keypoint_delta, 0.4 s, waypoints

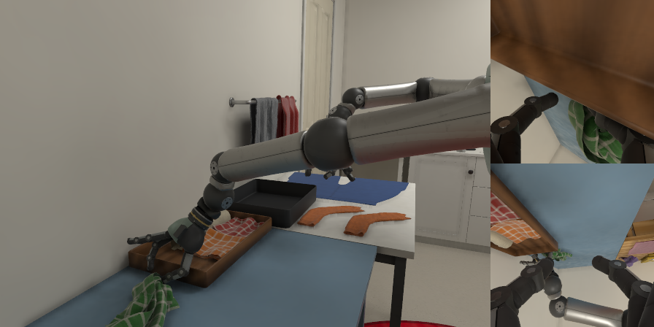R 226 232 1043, -41 71 -57, 81 -1 -59, 43, tips 0 -31 145, 23 101 131, 0 30 147, -23 103 129. L -211 413 766, -62 76 -19, 73 48 -48, 31, tips 0 25 145, 23 -103 129, 0 -23 147, -23 -100 131. Camera 448, 0 19 98, 100 0 0

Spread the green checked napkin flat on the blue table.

R500500500496500503503500497t500500500i500502499m500500500r500501500 L500502499493495506508504496t500495500i500501501m500505500r500497497
